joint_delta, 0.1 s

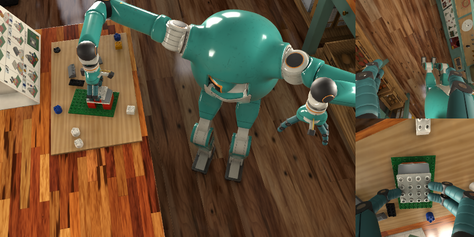R joints -38 83 77 119 100 -97 7, 302 -500 892, 1 0 -100, 98 18 1, 48, tips 0 -33 131, 12 32 131, -12 32 131. L joints 105 95 -33 121 -58 115 -27, 371 296 1032, 1 0 -100, 0 -100 0, 126, tips 0 75 145, 12 -74 147, -12 -74 147. Torso joints 348. Base. Camera 1152 112 2158, -53 -17 -83, -29 96 -1

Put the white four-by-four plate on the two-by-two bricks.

R496483491508494530490485t500507497i500495499m500495499 L499498499500498500501500 B500500500
